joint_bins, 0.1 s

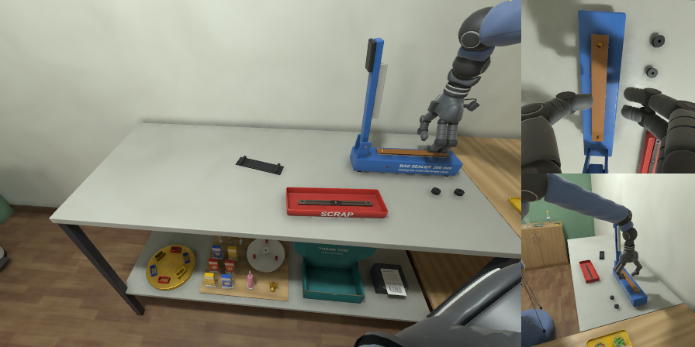R joints -3 120 -21 96 -62 26 -52, 522 -848 121, 1 -1 -100, -86 50 -1, 42, tips 0 -33 159, 15 32 160, -15 31 160. Torso joints 566. Camera 130 -44 590, 69 -32 -65, -42 -91 0

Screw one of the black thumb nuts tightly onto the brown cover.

129 128 127 128 128 128 128 71 128 128 128 128 128 128 128 128 128 128
